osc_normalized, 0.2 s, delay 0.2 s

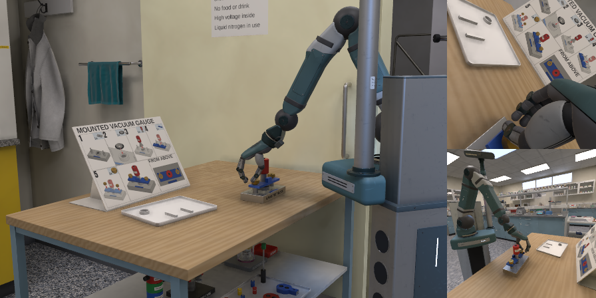R 338 349 78, 8 -4 -100, 55 83 1, 12, tips 30 42 119, 25 68 125, 7 70 125. Base. Camera -1207 927 455, 94 -29 -16, -30 -96 -1

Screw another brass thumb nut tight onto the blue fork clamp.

[0.000, 0.000, 0.000, 0.000, 0.000, 0.000, -0.15, -0.027, -0.002, -0.001, 0.000, 0.000, 0.000, 0.000, 0.000, 0.000, 0.001, 0.000, -0.003]
